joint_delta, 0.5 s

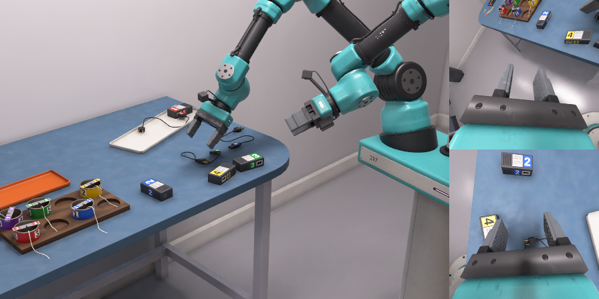R joints 10 34 102 42 -3 92, 683 -366 112, 70 9 -71, 36 -90 24, 67. L joints -33 32 116 35 -25 96, 598 -46 242, 77 -40 -49, -63 -53 -57, 39. Camera 1596 1137 875, -50 -76 -41, -83 55 0

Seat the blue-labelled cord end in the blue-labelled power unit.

R447546450667319505500 L500500500499500501500
